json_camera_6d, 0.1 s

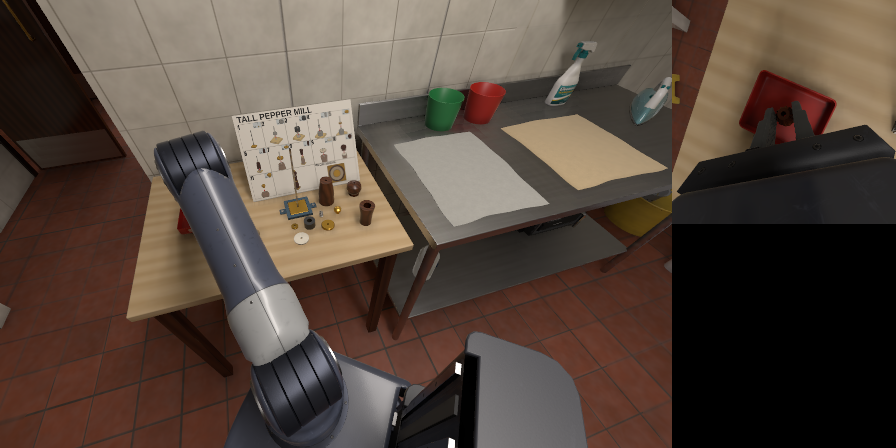R -465 -64 949, -38 36 85, 60 -61 53, 25. Camera 745, 0 -66 -75
{"arm": {"position": [-0.465, -0.064, 0.949], "rotation": [-0.706, -0.708, -0.014, 0.597, -0.606, 0.526], "gripper": 0.025}}

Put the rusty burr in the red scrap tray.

{"arm": {"position": [-0.468, -0.045, 0.969], "rotation": [-0.706, -0.708, -0.015, 0.597, -0.606, 0.526], "gripper": 0.000}}
